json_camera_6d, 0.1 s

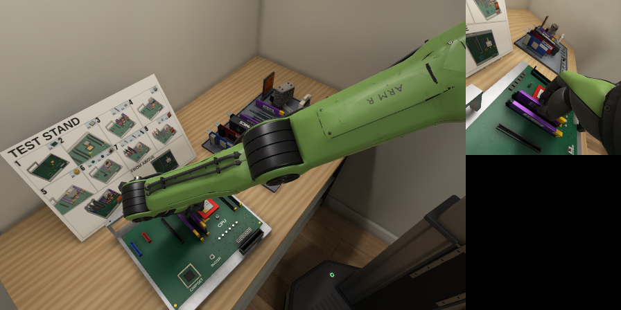R -117 154 732, 2 66 75, 69 -55 47, 0, tips 15 39 124, 22 55 125, 7 55 124, -10 43 56. Base. Camera 730, 0 -63 -78
{"arm": {"position": [-0.117, 0.154, 0.732], "rotation": [-0.723, -0.507, 0.470, 0.691, -0.552, 0.468], "gripper": 0.000, "thumb": [0.015, 0.039, 0.124], "index": [0.022, 0.055, 0.125], "middle": [0.007, 0.055, 0.124], "ring": [-0.010, 0.043, 0.056]}, "base": [0.000, 0.000, 0.000]}

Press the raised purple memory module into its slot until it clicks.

{"arm": {"position": [-0.115, 0.155, 0.734], "rotation": [-0.724, -0.506, 0.470, 0.690, -0.553, 0.468], "gripper": 0.000, "thumb": [0.021, 0.077, 0.102], "index": [0.020, 0.037, 0.116], "middle": [0.004, 0.037, 0.115], "ring": [-0.010, 0.043, 0.056]}, "base": [0.000, 0.000, 0.000]}
